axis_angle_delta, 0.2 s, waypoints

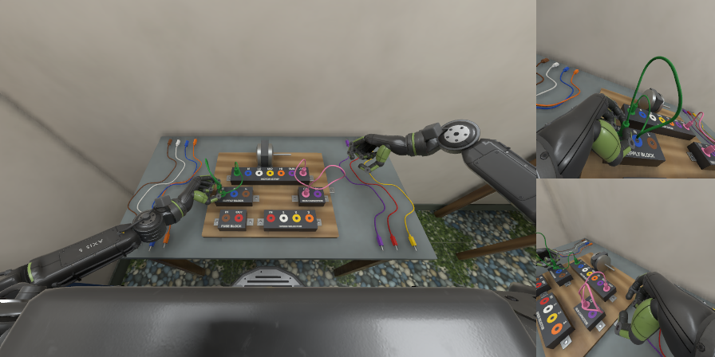R 436 -262 150, -25 54 -80, 91 42 0, 12, tips 17 28 107, 17 66 108, 7 43 74, -10 40 66, -21 39 59. L 400 148 67, 24 -87 -43, -97 -24 -6, 1, tips 19 -35 106, 19 -56 108, 7 -46 63, -10 -44 56, -22 -42 51. Base. Head 0 56. Camera 94 -4 584, 56 0 -83, 0 -100 0

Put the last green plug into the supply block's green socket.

right position: -0.2 0.2 0.1; rotation: -0.84 -0.51 0.19 0.1; gripper: 1.1; thumb: 0.0 0.0 0.0; index: 0.0 -0.1 0.0; middle: 0.0 0.0 -0.1; ring: 0.0 0.0 0.0; little: 0.0 0.0 0.0
left position: -0.1 0.2 0.1; rotation: 0.89 0.35 0.30 0.2; gripper: 0.0; thumb: 0.0 -2.3 -1.5; index: 0.6 2.4 -2.0; middle: 0.0 0.0 0.0; ring: 0.0 0.0 0.0; little: 0.0 0.0 0.0
base: 0.0 0.0 0.0
head: 0.0 -0.2
